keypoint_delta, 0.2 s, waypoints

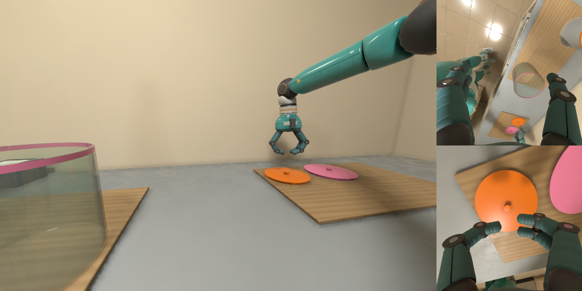R 262 128 534, 7 100 -2, 100 -7 -6, 24, tips 0 -21 130, 12 20 131, -12 20 131. L -380 -184 -18, 0 100 1, -51 -1 86, 126, tips 0 75 145, 12 -74 147, -12 -74 147. Base. Head -35 10. Camera 1086, 0 18 98, 100 0 0

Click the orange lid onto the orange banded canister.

R499533501505500499496501500t500500500i500500500m500500500 L500500500 B500500500
